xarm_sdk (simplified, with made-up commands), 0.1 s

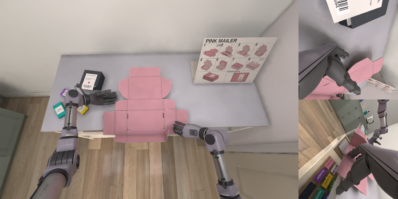R 327 -222 791, 43 3 -90, -4 100 2, 96, tips 15 -12 123, 26 105 124, 5 107 125, -16 106 122, -39 101 104. L 557 219 862, 22 -97 8, -23 3 97, 96, tips 15 12 123, 26 -104 125, 5 -106 126, -16 -106 122, -40 -102 103. Base. Camera 216 -2 1605, 36 -1 -93, -3 -100 0
right.set_servo_cartesian([327.3, -222.5, 790.8, 178.7, 25.4, -178.5])
right.set_gripper_position(850)
right.move_thumb(15.0, -12.3, 123.0)
right.move_index(25.9, 105.4, 124.4)
right.move_middle(5.0, 106.5, 124.8)
right.move_ring(-16.1, 106.3, 121.7)
right.move_little(-39.4, 100.6, 104.0)
left.set_servo_cartesian([556.6, 218.7, 862.2, 85.2, -12.7, 13.9])
left.set_gripper_position(850)
left.move_thumb(15.5, 11.9, 123.1)
left.move_index(25.8, -103.8, 125.0)
left.move_middle(5.0, -106.0, 125.6)
left.move_ring(-16.1, -106.3, 121.7)
left.move_little(-39.7, -102.0, 103.2)
base.move(0.0, 0.0, 0.0)

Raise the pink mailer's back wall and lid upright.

right.set_servo_cartesian([326.8, -223.4, 786.0, 180.2, 25.1, -178.1])
right.move_thumb(15.0, -12.0, 123.1)
right.move_index(26.0, 104.2, 125.2)
right.move_middle(5.0, 105.6, 125.6)
right.move_ring(-16.1, 106.2, 121.8)
right.move_little(-40.0, 101.7, 103.3)
left.set_servo_cartesian([553.5, 195.7, 860.6, 81.8, -13.4, 11.6])
left.move_thumb(15.6, 11.8, 123.1)
left.move_index(25.7, -105.0, 124.3)
left.move_middle(5.0, -105.8, 125.4)
